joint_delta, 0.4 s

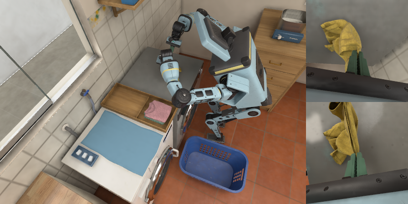R joints 140 31 -84 100 -79 78 -15, 532 -52 1028, 23 35 -91, 97 -9 21, 3. L joints 137 38 -81 100 102 -80 -28, 545 102 1030, 22 -37 -90, 97 -1 23, 3. Torso joints 322. Base. Camera 244 1070 2023, 24 -53 -82, -95 -28 -10

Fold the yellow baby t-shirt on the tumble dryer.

R471487478469459481473499 L466482483464460523472499 B500500500
